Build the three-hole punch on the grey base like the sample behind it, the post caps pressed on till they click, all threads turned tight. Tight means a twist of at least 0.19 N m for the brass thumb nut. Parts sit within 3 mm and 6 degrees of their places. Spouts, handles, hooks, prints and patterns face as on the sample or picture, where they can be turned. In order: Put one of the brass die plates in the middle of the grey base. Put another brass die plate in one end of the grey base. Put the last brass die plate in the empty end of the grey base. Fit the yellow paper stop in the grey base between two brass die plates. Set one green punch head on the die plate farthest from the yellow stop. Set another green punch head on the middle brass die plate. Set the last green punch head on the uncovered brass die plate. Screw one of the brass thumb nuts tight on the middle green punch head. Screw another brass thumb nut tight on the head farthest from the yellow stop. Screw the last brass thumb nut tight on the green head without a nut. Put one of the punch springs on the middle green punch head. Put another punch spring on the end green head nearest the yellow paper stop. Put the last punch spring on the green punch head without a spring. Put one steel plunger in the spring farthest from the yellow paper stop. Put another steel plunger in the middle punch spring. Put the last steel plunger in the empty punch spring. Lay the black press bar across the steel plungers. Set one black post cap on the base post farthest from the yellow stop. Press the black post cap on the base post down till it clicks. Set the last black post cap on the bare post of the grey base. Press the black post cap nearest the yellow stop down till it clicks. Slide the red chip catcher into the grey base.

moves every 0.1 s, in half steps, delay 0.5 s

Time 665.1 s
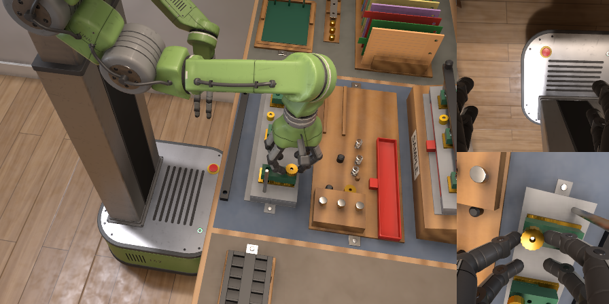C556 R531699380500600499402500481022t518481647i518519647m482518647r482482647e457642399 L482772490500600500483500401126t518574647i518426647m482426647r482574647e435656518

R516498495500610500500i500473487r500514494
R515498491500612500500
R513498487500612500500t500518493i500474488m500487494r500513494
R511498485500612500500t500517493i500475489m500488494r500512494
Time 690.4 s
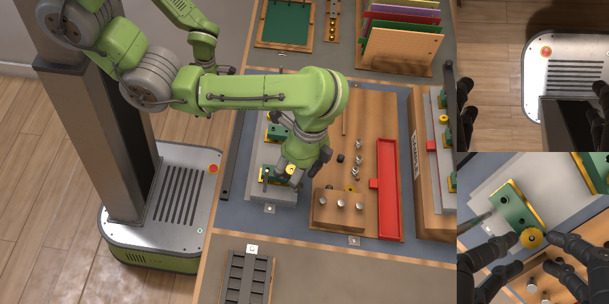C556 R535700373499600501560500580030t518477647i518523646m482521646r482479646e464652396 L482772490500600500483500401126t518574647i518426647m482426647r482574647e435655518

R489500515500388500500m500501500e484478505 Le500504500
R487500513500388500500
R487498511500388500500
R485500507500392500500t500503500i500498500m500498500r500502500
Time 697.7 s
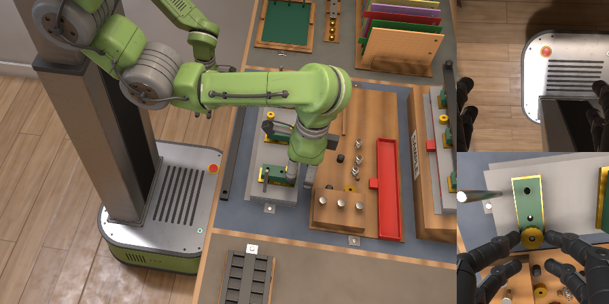C556 R536700375499600500521500598023t519481647i518520647m482520646r482480646e464651396 L482772490500600500483500401126t518574647i518426647m482426647r482574647e435656518

Rm500494500r500506500
Rt500507498i500489497m500492497r500509497
Rt500518493i500473489m500478488r500523488
Rt500528486i500461478m500467477r500533477
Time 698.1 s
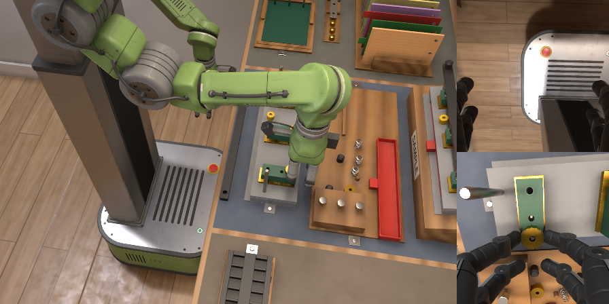C556 R536700375499600500520500598022t519481647i518519647m482516647r482484647e464651396 L482772490500600500483500401126t518574647i518426647m482426647r482574647e435656518

Rt500529485i500459475m500469478r500531478
Rt500529484
Rt500529485i500459475m500470480
hold
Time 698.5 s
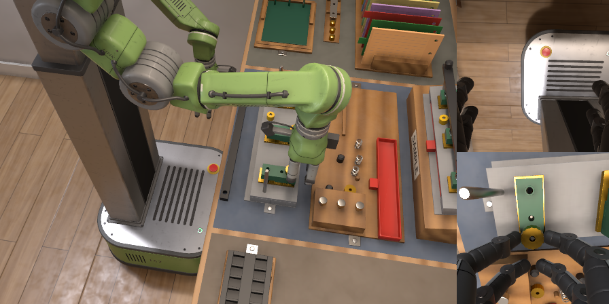C556 R536700375499600500521500598019t519482646i518517646m482506644r482494644e464651396 L482772490500600500483500401126t518574647i518426647m482426647r482574647e435656518

hold
R498498500500508500500
R498498496500526500500
R497498494500542500500
R495498494500550500500
R495498492500552500500
R495498492500554500500
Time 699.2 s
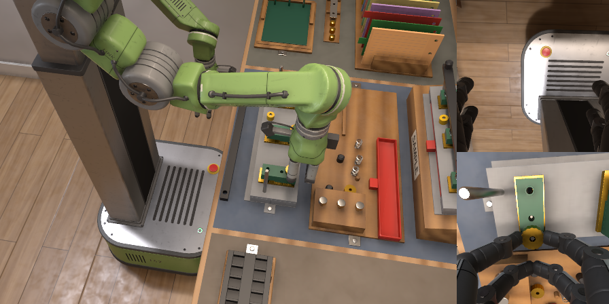C556 R536700375499600500522500597017t518483646i518517646m482505642r482495643e464651396 L482772490500600500483500401126t518574647i518426647m482426647r482574647e435656518

R492498497500554502500
R488498499500550500500e494500501
R488500503500538500500
R497496506500482500500
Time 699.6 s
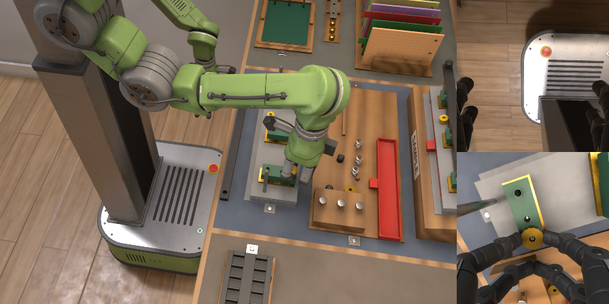C556 R536700373500600500552500585017t517484646i518517646m482505642r482495643e464652396 L482772490500600500483500401126t518574647i518426647m482426647r482574647e435656518

hold
hold
hold
hold
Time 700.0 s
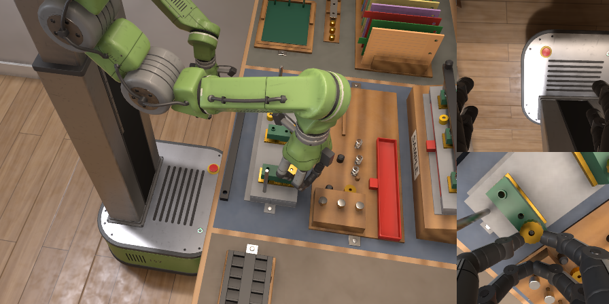C556 R536700371501600500577500564013t517485645i518514646m482505642r482495643e464653396 L482772490500600500483500401126t518574647i518426647m482426647r482574647e435655518

hold
R496498502500500500500t501525486i499461475
Ri499461475
Ri499462476
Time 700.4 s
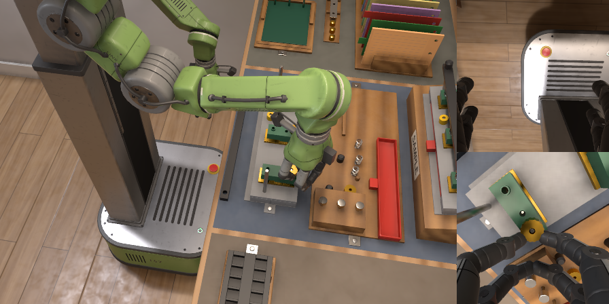C556 R537699371501600499568500573012t517486645i518514646m482505642r482495643e464652396 L482772490500600500483500401126t518574647i518426647m482426647r482574647e435655518

Ri498463476
hold
Rt501516491i500468478m500468479r500532479
Ri500469478m500469479r500531479
Rt501509495i500477486m500479487r500521487
Rt501493502i500498498m500500498r500500498
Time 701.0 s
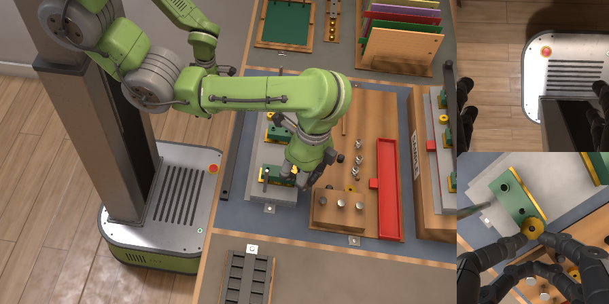C556 R538699370502600499568500573000t518496641i518507644m482505642r482495643e465652396 L482772490500600500483500401126t518574647i518426647m482426647r482574647e435655518

Rt501481505i500515503m500519503r500482503
Rt501479505i500519503m500522503r500479503
R489504507t501479505i500519503m500518504r500482504
Ri500514502
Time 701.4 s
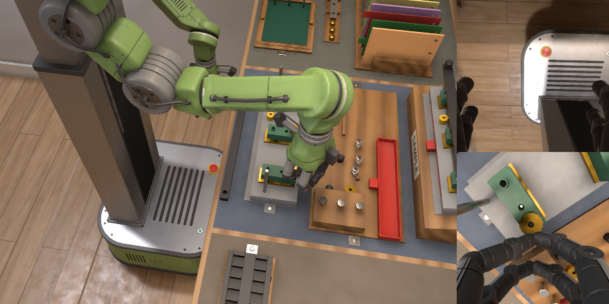C556 R538699370502600499568500573000t517496641i518507644m482505643r482495643e465652396 L482772490500600500483500401126t518574647i518426647m482426647r482574647e435655519

Rt500498501i500504501m500502501r500497501
Rt500502500i500499500
Rt500503500i500496500r500501500
Rt500502500m500499500
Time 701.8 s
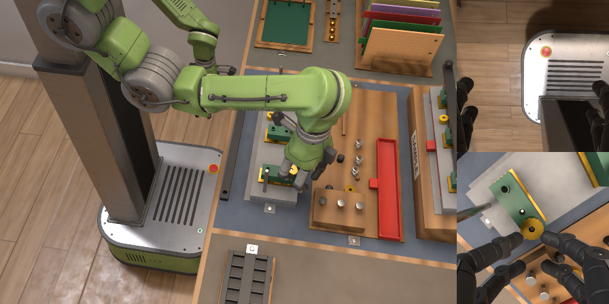C556 R536699372501600499568500573030t518476646i518523646m482523646r482478646e464652396 L482772490500600500483500401126t518574647i518426647m482426647r482574647e435655518

hold
Rt500501500
Rt500501500m500499500r500501500
Ri500499499
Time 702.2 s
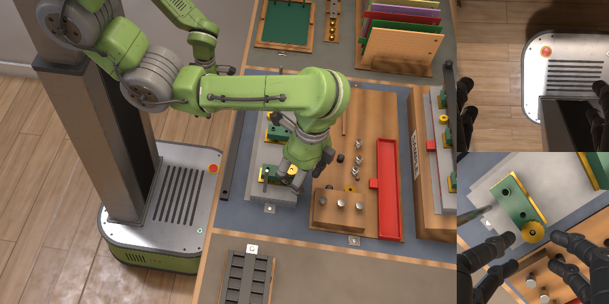C556 R537699372501600499568500573035t518475647i518526647m482525647r482475647e465652396 L482772490500600500483500401126t518574647i518426647m482426647r482574647e435655518

hold
hold
R498482502t500499500i500501500m500501500r500499500
R500468504498504498500
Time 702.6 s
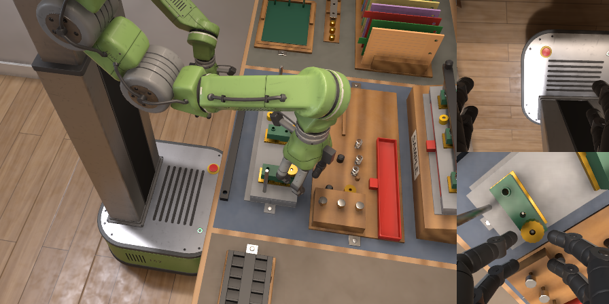C556 R537699372501600499568500573031t518476647i518524647m482524647r482476647e465652396 L482772490500600500483500401126t518574647i518426647m482426647r482574647e435655518

R516466503491520493500
R536474497483540485500
R554488493470556481500
R566500492462568479500
R574512492456572482500
R576518491457572486500
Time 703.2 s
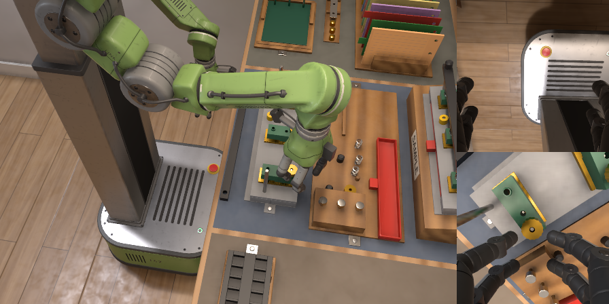C556 R537695372502600498570500572032t518476647i518524646m482524647r482476647e465651396 L482772490500600500483500401126t518574647i518426647m482426647r482574647e435655518

R572526492457568492500
R564530494459560496500
R546532496470544499500
R526530496482526500500
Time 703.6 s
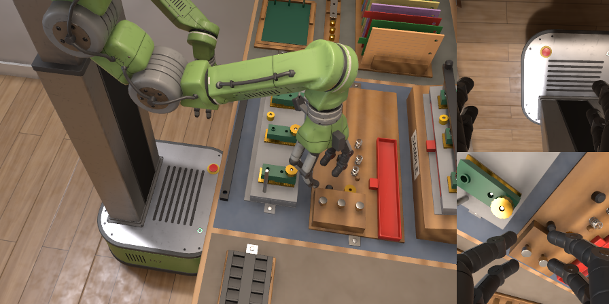C556 R549693370509596474593501537033t518475647i518524646m482525647r482475647e472655397 L482772490500600500483500401126t518574647i518426647m482426647r482574647e435655518

R508522497
R500514498
R496506500
R498500500500500500500
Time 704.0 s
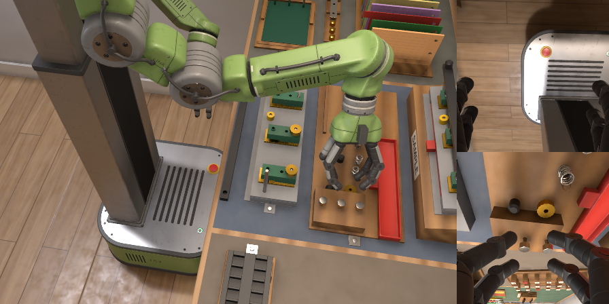C556 R563699368495584445600501491033t518475647i518524646m482525647r482475647e491652400 L482772490500600500483500401126t518574647i518426647m482426647r482574647e435655518

hold
hold
R496510500502500498500
R492520503
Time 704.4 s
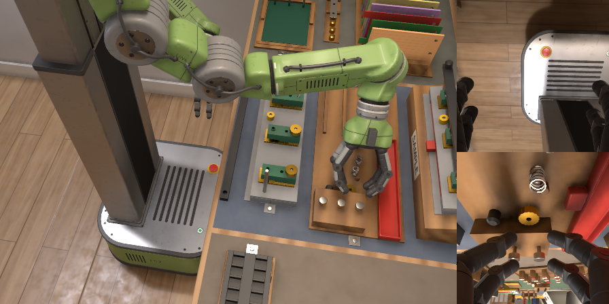C556 R565703367490581442599500484033t518475647i518524646m482525647r482475647e494652401 L482772490500600500483500401126t518574647i518426647m482426647r482574647e435655518

R492524501
R496520500
R498516500
R498514500
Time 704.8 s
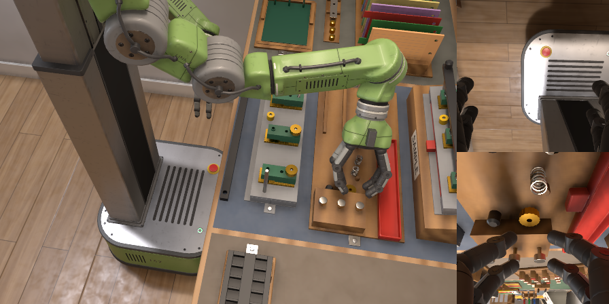C556 R565703367490581442599500484033t518475647i518524646m482525647r482475647e494652401 L482772490500600500483500401126t518574647i518426647m482426647r482574647e435655518

hold
R498504500
Rr500501500
hold
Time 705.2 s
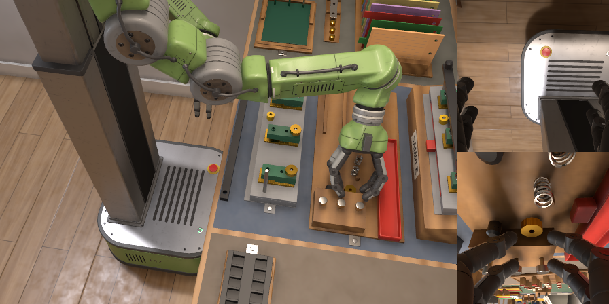C556 R564708368491581442599500483033t518475647i518524646m482525647r482475647e493653401 L482772490500600500483500401126t518574647i518426647m482426647r482574647e435655518

Rt500503500i500498500m500497500r500503500
Rt500505500i500495500m500495500r500505500
Rt500505500
Rt500505500i500495500m500495500
